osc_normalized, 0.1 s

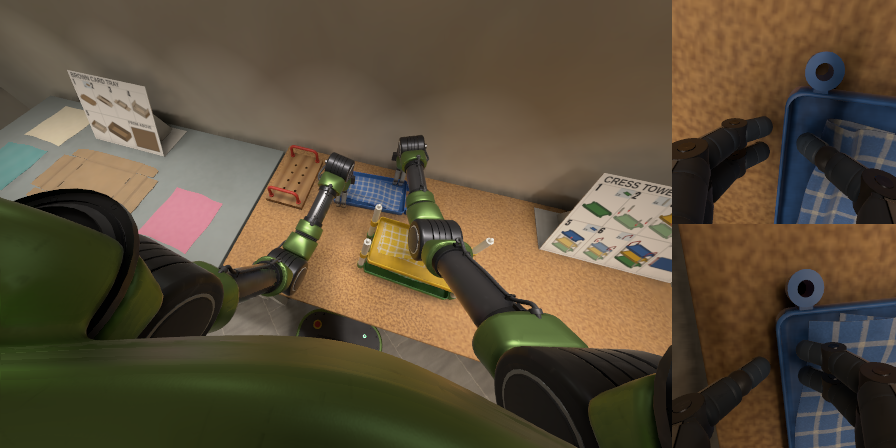R 752 -105 31, -5 -3 -100, -100 0 6, 21, tips 0 -20 145, 12 18 146, -12 18 147. L 592 100 32, -15 -3 -99, 99 0 -15, 20, tips 0 19 145, 12 -17 146, -12 -18 147. Base. Camera 98 14 791, 45 10 -89, 22 -97 0

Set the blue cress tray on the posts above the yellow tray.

[0.000, 0.000, -0.010, 0.000, 0.000, 0.000, 0.67, 0.000, 0.000, 0.000, 0.000, 0.000, 0.000, 0.000, 0.000, 0.000, 0.001, 0.003, -0.011, 0.000, 0.000, 0.000, 0.69, 0.000, 0.000, 0.000, 0.000, 0.000, 0.000, 0.000, 0.000, 0.000, 0.000, 0.000, 0.000]
